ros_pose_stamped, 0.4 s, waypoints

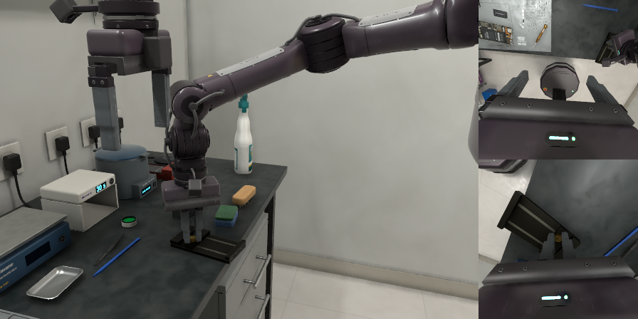R 585 -170 30, 0 0 -100, 81 59 0, 13. L 542 64 321, 0 0 -100, 0 -100 0, 110. Camera 266 491 444, 30 -90 -32, -95 -31 1
right_pose: {position: {x: 0.5852, y: -0.1700, z: 0.0305}, orientation: {x: -0.454, y: -0.891, z: 0.001, w: 0.000}}
right_gripper: {position: 0.0129}
left_pose: {position: {x: 0.5421, y: 0.0643, z: 0.3206}, orientation: {x: -1.000, y: 0.000, z: 0.001, w: 0.001}}
left_gripper: {position: 0.1100}

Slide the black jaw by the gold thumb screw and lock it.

right_pose: {position: {x: 0.5854, y: -0.1696, z: 0.0255}, orientation: {x: -0.781, y: -0.624, z: 0.002, w: 0.001}}
right_gripper: {position: 0.0000}
left_pose: {position: {x: 0.5428, y: 0.0644, z: 0.3205}, orientation: {x: -1.000, y: 0.000, z: 0.000, w: 0.001}}
